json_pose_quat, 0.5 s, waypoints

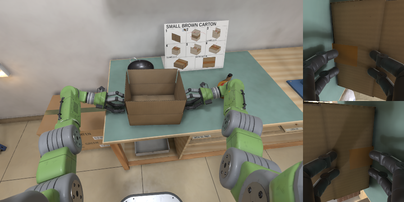R 583 -211 782, 1 93 -36, 0 -36 -93, 55, tips 19 -36 147, 18 36 147, -18 36 147, -18 -35 147. L 588 110 782, -1 -94 -35, -1 -35 94, 54, tips 19 35 146, 18 -35 146, -18 -35 147, -18 35 147. Base. Head -4 52. Camera 109 -6 1409, 61 -4 -79, -7 -100 0
{"right": {"position": [0.583, -0.211, 0.782], "rotation": [0.567, -0.824, 0.002, -0.003], "gripper": 0.055, "thumb": [0.019, -0.036, 0.147], "index": [0.018, 0.036, 0.147], "middle": [-0.018, 0.036, 0.147], "ring": [-0.018, -0.035, 0.147]}, "left": {"position": [0.588, 0.110, 0.782], "rotation": [0.570, 0.821, -0.006, -0.001], "gripper": 0.054, "thumb": [0.019, 0.035, 0.146], "index": [0.018, -0.035, 0.146], "middle": [-0.018, -0.035, 0.147], "ring": [-0.018, 0.035, 0.147]}, "base": [0.000, 0.000, 0.000], "head": [-0.068, 0.905]}

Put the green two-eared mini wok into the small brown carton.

{"right": {"position": [0.583, -0.235, 0.781], "rotation": [0.552, -0.834, 0.004, -0.004], "gripper": 0.056, "thumb": [0.019, -0.035, 0.147], "index": [0.018, 0.035, 0.147], "ring": [-0.018, -0.036, 0.146]}, "left": {"position": [0.588, 0.134, 0.782], "rotation": [0.556, 0.831, -0.006, -0.001], "thumb": [0.019, 0.035, 0.147], "middle": [-0.018, -0.036, 0.147], "ring": [-0.018, 0.036, 0.147]}}
